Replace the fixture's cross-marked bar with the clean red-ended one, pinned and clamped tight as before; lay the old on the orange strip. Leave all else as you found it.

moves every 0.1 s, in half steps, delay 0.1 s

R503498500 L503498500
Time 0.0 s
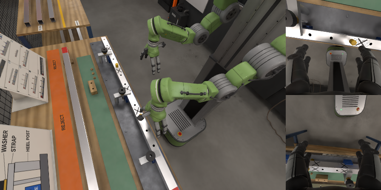C556 R522652414500600500551500414126t518426647i518574647m482574647r482426647e592611441 L522652317500600500449500586126t518574647i518426647m482426647r482574647e593611340

hold
Re495510497
hold
Re493512498 Le497498500
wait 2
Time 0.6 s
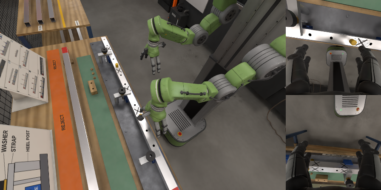C556 R522652414500600500551500414126t518426647i518574647m482574647r482426647e591613440 L522652317500600500449500586126t518574647i518426647m482426647r482574647e593612340

hold
hold
B501499500
B507494497
B516487494
B526479490
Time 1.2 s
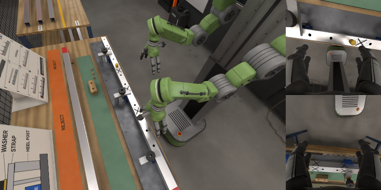C556 R522652415500600500551500414126t518426647i518574647m482574647r482426647e590614441 L522652318500600500449500586126t518574647i518426647m482426647r482574647e591611340

B534471487
B541465485
B545461483
B547459482
B547460482
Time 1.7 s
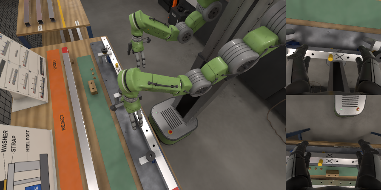C556 R497652425500600500547500412126t518426647i518574647m482574647r482426647e566614447 L491652328500600500453500588126t518574647i518426647m482426647r482574647e563611347

B546462483
B541465484
B534470487
B526478490
B518486493
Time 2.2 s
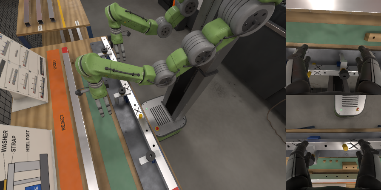C556 R467653439500600500541500409126t518426647i518574647m482574647r482426647e539614457 L456653343501600500459500591126t518574647i518426647m482426647r482574647e530612358

R510496496 B508494497
hold
hold
hold
hold
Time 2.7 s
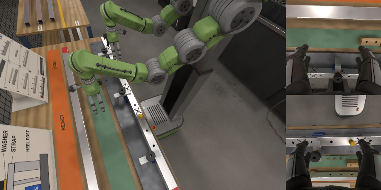C556 R463652442500600500540500408126t518426647i518574647m482574647r482426647e534614459 L451652345500600500460500592126t518574647i518426647m482426647r482574647e524612359

hold
hold
hold
hold
hold
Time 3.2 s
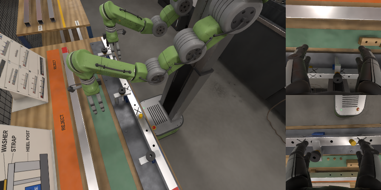C556 R462653442500600500540500408126t518426647i518574647m482574647r482426647e534614459 L450653346501600500460500592126t518574647i518426647m482426647r482574647e523611359

R488496492500518500500t500502500i500498500m500498500r500502500 L525498480500498500500t500498500i500502500m500502500r500498500
R466496482500540500500t500508500i500492500m500492500r500508500e465474491 L545500461500496500500t500492500i500508500m500508500r500492500e512510492
R445496474500560500500t500512500i500488500m500488500r500512500e448464487 L565502441500494500500t500488500i500512500m500512500r500488500e543528479
R434494470500576500500t500511500i500489500m500489500r500511500 L580502425500492500500t500489500i500511500m500511500r500489500e551532474
R444494475500578503500t500508500i500489500m500489500r500511500 L579502426500490500500t500492500i500511500m500511500r500489500
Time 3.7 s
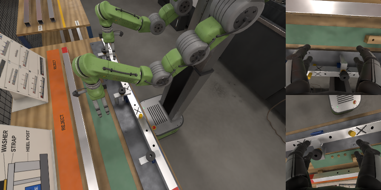C556 R455652439501600500514500401116t518434647i518566647m482566647r482434647e527609457 L459652338500600500457500590116t518566647i518434647m482434647r482566647e529615357

R461494486500574503500t500506500i500489500m500489500r500511500 L571500435500492500500t500494500i500511500m500511500r500489500
R473496497500572503500t500505500i500489500m500489500r500511500 L572500437500494497500t500495500i500511500m500511500r500489500
R484496506500582503500t500505500i500489500m500489500r500511500 L581498429500492497500t500495500i500511500m500511500r500489500
R491500514500592503500t500507500i500489500m500489500r500511500 L590500421499490498500t500493500i500511500m500511500r500489500
R497502518500598500500t500508500i500489500m500489500r500511500 L594502416500490500500t500492500i500511500m500511500r500489500
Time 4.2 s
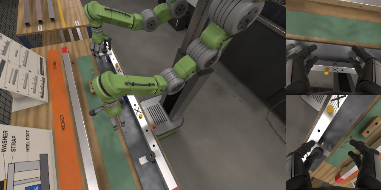C556 R444651436500600500444500417088t518445647i518549647m482549647r482451647e518603455 L479653318500600500450500587088t518555647i518451647m482451647r482549647e543618352

R501502520500600500500t500509500i500489500m500489500r500511500 L594502413500490500500t500491500i500512500m500512500r500488500
R503500521501598502500t500509500i500488500m500488500r500512500e505494506 L594500410499490498500t500491500i500512500m500512500r500488500
R503500521501598502500t500509500i500489500m500489500r500511500 L595500412499490498500t500491500i500511500m500511500r500489500
R501502523498600501500t500509500i500494500m500494500r500506500 L592500414499490498500t500492500i500505500m500505500r500495500
R501502523498600501500t500511500i500496500m500496500r500504500e504502505 L589502420499490498500t500489500i500504500m500504500r500496500
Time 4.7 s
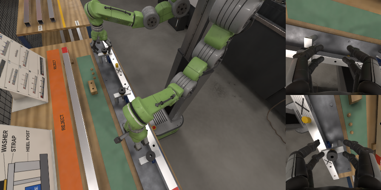C556 R444652441500600501400500496058t518459647i518532647m482532647r482468647e519600456 L504653295499600501442499582058t518541647i518468647m482468647r482532647e555618346

R501502523500598500500t500503500i500494499m500494499r500506499 L574500433499492498500t500499499i500503499m500503499r500497499
R501502523500598500500t500513497i500478494m500478494r500522494e501500504 L553500451499494498500t500491498i500516496m500516496r500484496
R501502523501600502500t500505500i500499500m500499500r500500499 L529498475t500497500i500501500m500501500r500499500
R501502523501600502500t500510498i500492498m500492498r500508498e503506503 Lt500496501
R503502524500600500500t500499501i500511502m500511502r500489502e501508504 L501498502t500498501
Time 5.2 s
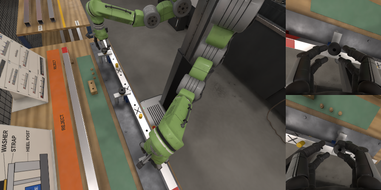C556 R444653447500600500438500578028t518473646i518517644m482517644r482483644e520599458 L521654279499600501437499578035t518530646i518479645m482479645r482521645e560614341

R501500523500596500500e500506503 Le508458512
R501500520500582500500r500492502e500500503 Le508458512
R502502514500564500500t500498500
R502500509500536500500 Le506458513
Le508458512
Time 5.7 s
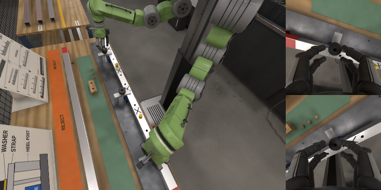C556 R444653452500600500514500599039t518473647i518527646m482527646r482472647e520600459 L521653279500600501437499578040t518528647i518472647m482472647r482528647e560614341

Le508458512
Le508458512
R501500502 Le508458512
Le508458512
Le508458512
Le508458512
Le508458512
Le508458512
Le508458512
Le508458512
R503498503 Le508458512
L503498503
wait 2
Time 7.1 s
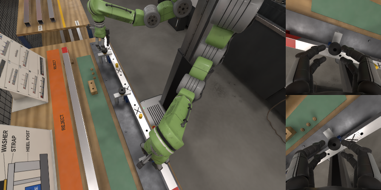C556 R444653452500600500519500598040t518472646i518528646m482528646r482472647e520600459 L521653279500600501437500578040t518528647i518472647m482472647r482528647e560614341

L501498502e508456512
Le508456512
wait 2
R501512504500502500500 L500510503e500500503
R500526506 L495524504e501502507
R500532506 L494530505497500500500e502502509
R500530506t500502500i500498500m500498500r500503500 L494528502t500497500i500503500m500503500r500497500e501502507
R500520503t500508500i500492500m500492500r500509500 L498516501t500491500i500509500m500509500r500491500e500500503
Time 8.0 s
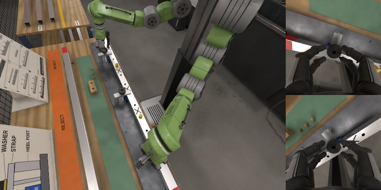C556 R444658453500600500519500598040t518472646i518528646m482528646r482472647e520601459 L520658279500600500437500578040t518528647i518472647m482472647r482528647e560614342

R501508502t500511500i500489500m500489500r500512500 L501506502t500487500i500512500m500512500r500488500e503496503
Rt500511500i500489500m500489500r500511500 Lt500496500i500503500m500503500r500497500
Rt500506498i500491497m500491497r500511496 Lt500492496i500513495m500513495r500487495
Rt500515493i500477489m500476489r500527487 Lt500480490i500529485m500530485r500470485
R501500502500496500500t500520489i500470484m500469483r500533482 L501500502500496500500t500469483i500542474m500543473r500457473
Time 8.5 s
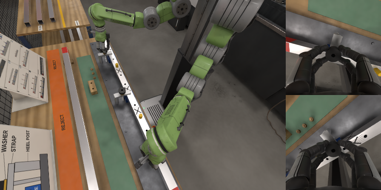C556 R444660453500600500519500598022t519481647i518519647m482520647r482480648e520602459 L520660279500600499437501578023t519520647i518480647m482480647r482520647e560613343

R501498502500470500500i500472486m500471485r500531484 L503496503500470500500i500541474m500543473r500457473
R500496503498442501500t499518491 L503496503500442500500i500539476r500457473
R500496503498428501500t499517492 L503496503498426501500t498475486
R500496503501422502500t499518491i500471484m500470484r500532483 L503494503498420501500i500539475m500541474r500458474
R500496503500418500500t499522489i500467481m500466481r500536479e497516500 L501494504498418501500e497504500
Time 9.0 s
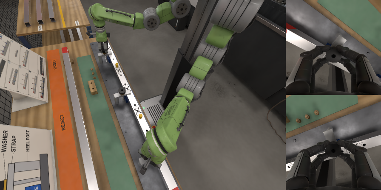C556 R444661453500600500484500599018t519484645i518517645m482517645r482482646e520604459 L520661279500600500414500550014t520514644i518484645m482482645r482519645e560615343

R500496503500414500500t499524487i500463478m500463478r500539476 L500494503498414501500
R500496503500412500500t499526486i500462476m500461476r500541474 L500494503500412500500
R500496503500410500500 L500494503500410500500
R500496503500406500500 L500494503498408501500
R500496503500404500500 L500494503498404501500
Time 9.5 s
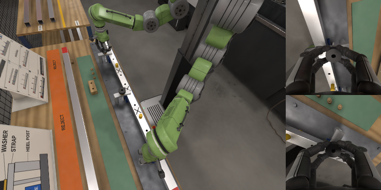C556 R444661453500600501417500556016t519484645i518516645m482517645r482483646e520607459 L520661279500600500404501472013t520514644i518485645m482482645r482519645e560616342

R500496503500404500500 L500494503498402501500
R500496503500402500500e494518500 L500494503500402500500e499502498
R500496503500400500500 L498494501500402500500
R500496503500400500500 L498494501500400500500
R500496503500398500500 L498494501497398500500
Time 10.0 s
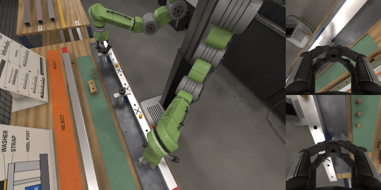C556 R444661453500600501405500468017t520484645i518516645m482516645r482483646e520612459 L520661279500600500464500407013t520514644i518484645m482482645r482519645e560618342

R500496503500398500500 L500494500499396498500
R500496503500398500500 L500494500500398500500
R500496503500398500500 L500494500498398501500
R500496503500398500500e492518499 L500494500500398500500e497502497
R500494503500398500500 L500494500500398500500
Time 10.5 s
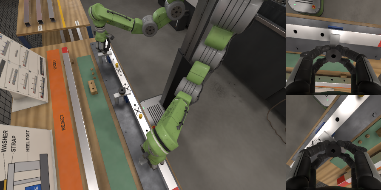C556 R444661453500600500472500404017t520484645i518516645m482516645r482483645e519615459 L520661280500600500556500417013t520514644i518485645m482482645r482519645e560621342

R500494503500400500500 L500494500500400500500
R500496503500402500500 L502494499500402500500
R500496503500402500500 L502494499500402500500
R500494503500404500500 L502494499500404500500
R500494503500406500500 L503494500500406500500
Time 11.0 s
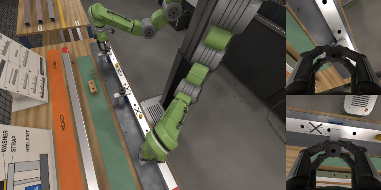C556 R444661453500600500562500421017t520484645i518517645m482517645r482483645e518618459 L520661280500600500600500497013t520514644i518485645m482482645r482519645e559622341

R500494503501408502500 L503494500500408500500
R500494503501412502500 L503494500500410500500
R500494503500414500500t498525486i501462477m501462476r501540475 L503494500498412501500
R500494503500416500500i501462477m501462476r501540475 L503494500498416501500
R500494503500420500500i501462477m501462476r501540475 L504494502500420500500
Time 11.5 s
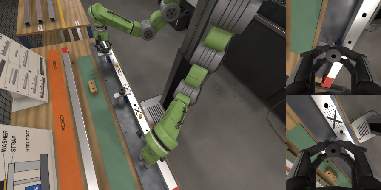C556 R444661453500600500600500495016t520484645i518517645m482517645r482483645e517621459 L520660279500600500568500574013t520514644i518485645m482482645r482519645e559623341

R500494503500422500500i501462477m501462476r501540475e497496500 L504494502500424500500
R500494503500430500500t499520490i501470484m501469484r501532483 L504494502500432500500t499480490i500531484m500533483r500466483
R500494503498458501500t500507497i500489496m500489496r500512496 L504494502500458500500t500493497i500511496m500512496r500487496
R500492503t500499500i500500501m500500501r500500501 L503492503498484501500t500501500i500500501m500499500r500500501
Ri500501500m500501500r500499500 Li500499500r500501500
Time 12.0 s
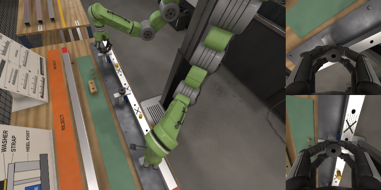C556 R444661453500600500584500555018t520484645i518517645m482518645r482483646e517621459 L520660279500600500512500599015t521514644i518484645m482482646r482520646e559624341

Rt500498500i500500499r500499499 L504496502500504500500t499501499i500499499m500499499r500501499
R503498500501504502500t500498500i500500499m500501499r500498499 L504498499500524500500t499502500i500499499m500499500r500501499
R505500496501508502500t499494500i500504499m500504499r500493499 L506498495500546500500t499506500i500495499m500495500r500505499
R506502492500512500500t499487501i500512500m500512500r500486500 L509500492500566500500t499515502i500486501m500488501r500512500
R509504489499514498500t499482501i500521500m500519500r500482500 L509504489500580500500t498523501i500482501m500484501r500519500
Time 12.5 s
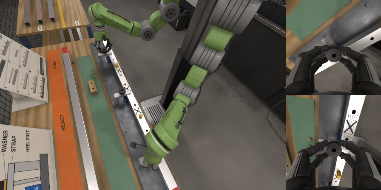C556 R443660453499600500585501553026t519480645i518521646m482522646r482479646e517621459 L520660279500600499527501596023t520519645i518480645m482478646r482524646e559623340

R511506488500514500500t500480502i500527500m500520501r500481501 L509506489502586499500t498529500i500480501m500481501r500519501
R508504488500514500500t500481501m500519501r500482501 L509506489502584499500i500481500m500481500r500518500
R505504490500512500500t500482500i500516500m500518500r500482500 L506504492500574500500t500515500i500481500m500481500r500517500
R503504495500510500500t500482500i500514501m500518500r500482500 L503504495500558500500t500512501i500481500m500481500r500517500
R503512500t500485500i500513501m500515500r500484500 L503510497500532500500t500511501i500484500m500484500r500515500
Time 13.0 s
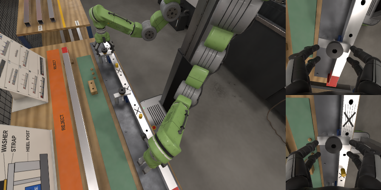C556 R445661450500600500591500542084t519451647i518551646m482549647r482452647e518621458 L522661276500600500585500553084t518553646i518452647m482452647r482550647e559622339

R503520503 L501518502m500490499r500509500
R501524502 L503524503
R501524502 L501522502i500498500
R501514502 L501514502
L501502502498500501500
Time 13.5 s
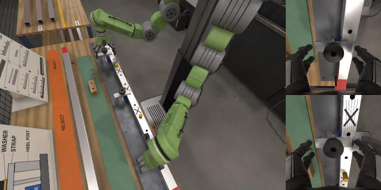C556 R445667449500600500592500540112t519436647i518564647m482563647r482437647e520623458 L522667275500600500592500540111t518564647i518437647m482436646r482564647e560623339

hold
hold
hold
hold
R501502502t500506500i500495500m500496500r500504500 L501502504t500493500i500505500m500506500r500495500
R503504500499500498500t500512500i500490500m500490500r500510500 L503504503500500497500t500488500i500511500m500512500r500490500
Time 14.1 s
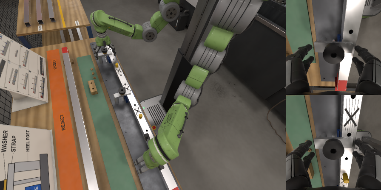C556 R445667450500600500592500540112t519436647i518564647m482563647r482437647e520624458 L522667275500600500592500540112t518564647i518436647m482436646r482564647e560623340

Rt500512500i500489500m500490500r500510500 Lt500489500i500512500m500513500r500489500
R501500502i500489500m500490500r500510500 L501498502500500500500t500493500i500511500m500513500r500489500
Rt500494500i500501500m500490500r500511500 Lt500506500i500499500m500513500r500489500
Rm500489500r500511500 Lm500506500r500489500
Rt500499500i500497501m500501500r500499500 Lm500505500r500496500
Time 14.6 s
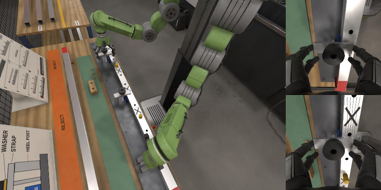C556 R445668449500600500592500540098t519444647i518557646m482551647r482450647e520624458 L522668275501600500592499540097t518557647i518443646m482454646r482549647e560623340

Rt500508500i500489501m500496500r500504500 Lr500495500
Rt500514500i500482500m500491499r500509499 Lt500491500i500507501m500506500r500496500
R500500500500504500500t500513500i500481500m500486499r500514499 L501498502500502500500t500486500i500513501m500511499r500490499
R497498500500518500500i500481500m500490499 L498498501500516500500t500484500i500518500m500515498r500486498
R497498500500532500500i500482500m500495500r500505500 L496498501500532500500i500518500
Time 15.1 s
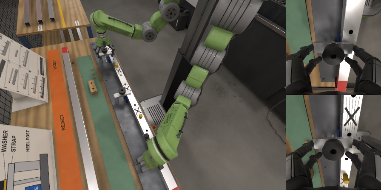C556 R445668449501600500592500539095t519444647i518555647m482539646r482462646e519623458 L522668275501600500592499540096t518556647i518444647m482462646r482540647e560623340

R494498500500544500500 L494498500500546500500t500486500i500521500m500510499r500490499
R493498501500554500500 L494498500500554500500i500520500
R491498502500562500500 L493498501500560500500m500503500r500497500
R491498502500566500500 L491498502500566500500
R491498505501566502500 L491498505500568500500
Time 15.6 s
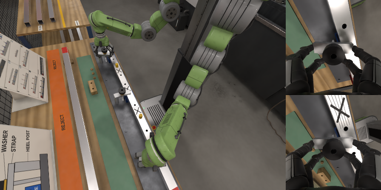C556 R443668449501600500600499496095t519444646i518555647m482534646r482467646e518622458 L520668275501600500600499497094t518554646i518444646m482476644r482526645e559623339

R491498505501568502500 L491496505500568500500
R492498509500570500500 L492496507500568500500
R495498515500570500500r500493500 L492496509500568500500
R497498521502566499500r500488501 L494496511500562500500
R499498517500558500500r500497500e493500501 L496496511501556502500e496496498
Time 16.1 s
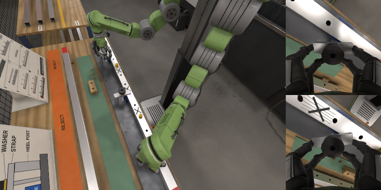C556 R440668449500600499578499438095t519443646i518555647m482534646r482470646e516619458 L517668275501600500578499438094t518554646i518444646m482476645r482526645e558622339

R501498513501550502500 L497496508501550502500
R501500510503540500500 L498498507498540501500
R502508509502524499500 L500504506498522501500
R504516507500506500500 L501510504
R505520503500490500500 L503514503500492500500
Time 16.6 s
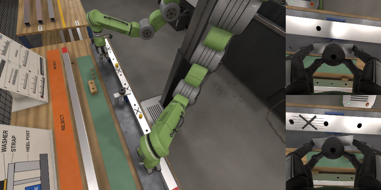C556 R439668451500600500546500411095t518445646i518556646m482534646r482466646e515619458 L516669277500600500547499412094t518554646i518444646m482476645r482526645e558622341

R507520502502482499500 L504516502500484500500
R507518502502484496500 L503516500502484496500
R504514502502488493500 L503512500502488493500
R504510502502492493500 L501508502502494493500
R501506502503494495500 L501504502502498496500
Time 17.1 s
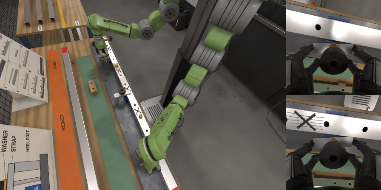C556 R440674451503600500554499416095t519445646i518556646m482534646r482466646e514620458 L516674277503600501556499417094t518554646i518444646m482475645r482526645e557622340

L501500502
R505502503t500508501i500486501 Lt500490501i500515501
R505502503t500503500i500495500 L503500503t500497501i500505501m500501500
Rt500499500i500501500m500501500r500499500 Lt500501500i500499500m500499500r500501500
Rt500499500i500501500m500502500r500498500 Lt500501500i500499500r500502500
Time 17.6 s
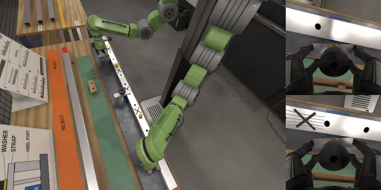C556 R439675451505600502555499417096t519444646i518556646m482534646r482466646e513620458 L516675277505600502556499417096t518555646i518444646m482475645r482526645e556622339

Rt500498500i500502500m500503500r500497500 Lt500501500i500498500m500498500r500503500
Rt500498500i500502500m500503500r500497500 Lt500502500i500498500m500498500r500503500
R501500502t500496500i500505500m500508500r500492500 Lt500504500i500495500m500492501r500508501
Rt500493500i500510500m500518500r500482500 Lt500507500i500490500m500480501r500519501
Rt500490500i500513500m500525500r500475500 Lt500510500i500486500m500470501r500529501
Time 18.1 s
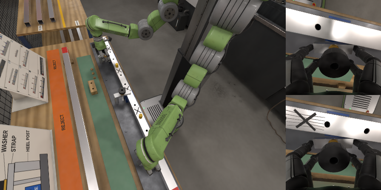C556 R440675451505600502556499417103t519441646i518560646m482538646r482462646e513620458 L516675277505600502556499417102t518559646i518440647m482471645r482530645e556622339

Rt500495500i500508500r500480500 Lm500472501r500527501
Rt500501501i500502501 Lt500502500i500496500m500482500r500518500
Rt500504501i500497501 Lt500498500i500501500
R503496500t500503500i500496500 L501496502t500495500i500503500
R503474500498500501500i500495500 L501474502i500504500
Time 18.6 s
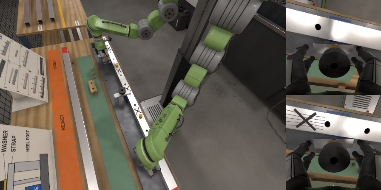C556 R440675451505600502556499417119t519435647i518570647m482562646r482438647e513620458 L516675277505600502556499417123t518567646i518427647m482438647r482562647e556622339

R501450502498500504500i500496500 L501446502500500503500i500504500
R501426502498500504500i500496500 L503422500498500504500i500504500
R504414499498500504500 L501410502498502504500i500504500
R518424484498500504500 L494418511500514506500i500504500
R534444465498500504500t500502500i500498500m500497500r500503500 L484438522501532504500t500498501i500502500m500502500r500498500
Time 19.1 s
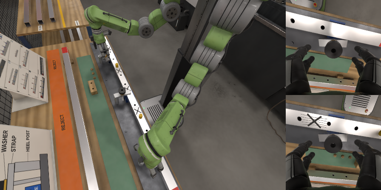C556 R440660451501600501556500417111t519437647i518563647m482563646r482437647e514616458 L516660277502600500556499417113t518563646i518434647m482438647r482562647e556619338

R552478438t500508500i500493500m500491500r500509500 L470466542501560502500t500493501i500506500m500508500r500492500
R569508418t500511500i500489500m500487500r500512500 L458488558500584500500t500489500i500511500m500512500r500489500
R577522412t500510500i500489500m500487500r500512500 L453500568500596500500i500511500m500511500r500489500
R574522414499502498500t500507500i500489500m500487500r500512500 L451500569500598500500t500494500i500511500m500511500r500489500
R560518432t500505500i500489500m500487500r500512500 L450500570500598500500t500496500i500511500m500512500r500488500
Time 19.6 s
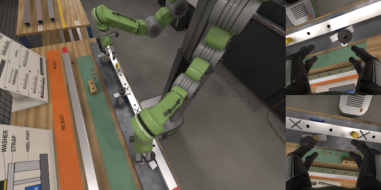C556 R454655433499600501556501417090t519447647i518553647m482551646r482449646e525614456 L507651289500600500498500400092t518553647i518445647m482448647r482552647e555615344

R546514452t500505500i500489500m500488500r500512500 L450500570503600500500t500495500i500512500m500512500r500488500
R526508475t500507500i500488500m500488500r500512500 L453500570503600500500t500493500i500512500m500512500r500488500
Rt500508500i500488500m500488500r500512500e500488500 L455500571501600502500t500492500i500512500m500512500r500488500e501462531
Rt500509500i500488500m500488500r500512500 L461500574501600502500t500491500i500512500m500510500r500489500
Rt500511500i500488500m500489500r500512500 L465498576501598502500t500491500i500506500m500505500r500495500
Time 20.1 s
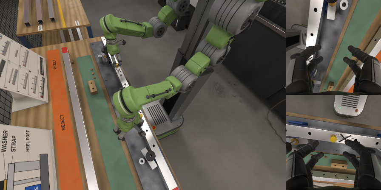C556 R464658422499600501555501417063t519457647i518536647m482533646r482466647e531614457 L494652307501600500418501443066t518544647i518462647m482465647r482535647e553610352

Rt500512500i500489500m500495500r500505500 L471498576501598502500t500488500i500505500m500504500r500496500
Rt500512500i500494500m500496500r500505500 L476500576501598502500t500497500i500505499m500505499r500495499
Rt500505500i500498500m500499500r500501500 L480500581501598502500t500487497i500522494m500522494r500478494
Rt500508498i500486496m500486496r500515496 L484500583501600502500t500496500i500502500m500501500r500499500
Rt500502500i500499500m500499500r500501500 L490500583501600502500t500490498i500510498m500509498r500491498
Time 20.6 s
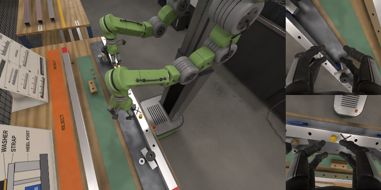C556 R464658422500600500555500417034t519473647i518523647m482523646r482477647e531614457 L486652329501600500406501533040t518531646i518475645m482477645r482523645e554606359

Rt500504499i500494498m500495499r500505499 L493500583501598502500t500501501i500491502m500489502r500511502
Rt500514496i500485494m500485494r500515494 L493500586501598502500t500502501
Rt500502501i500504501m500504501r500496501 L493500586503600500500i500492502m500491502
L493500583502598499500m500496501r500504501
L495502579500592500500
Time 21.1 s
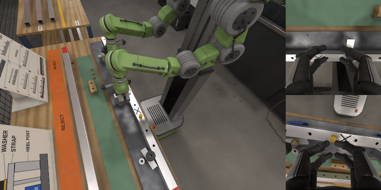C556 R464658422500600500555500417010t519484644i518510643m482510643r482490643e531614457 L483652352500600500471500596038t518528647i518473646m482473646r482527646e557603366

L496500562501574502500
L498500544503552500500
L500500524503528500500
hold
hold
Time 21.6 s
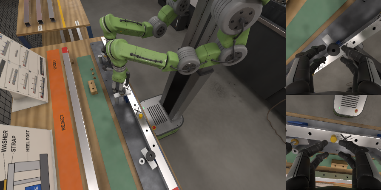C556 R464658422500600500555500417027t519478647i518522647m482521646r482478646e531614457 L481653367501600500531500595040t518528647i518472647m482472647r482528647e557602369

hold
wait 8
R502500499
hold
hold
R503498500
